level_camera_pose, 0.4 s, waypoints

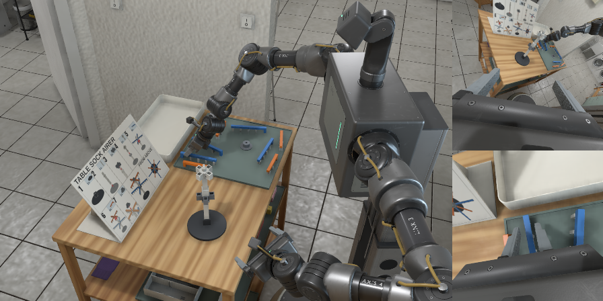R -174 1312 1542, -54 82 17, 31 0 95, 30. L 71 978 765, -34 52 78, 76 -33 55, 110. Base. Camera 1368, -1 65 76, 100 1 0
R456828635446582517531500595030 L518745441466552578576467555110 B500500500

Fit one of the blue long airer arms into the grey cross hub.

R455833636446582517531500595030
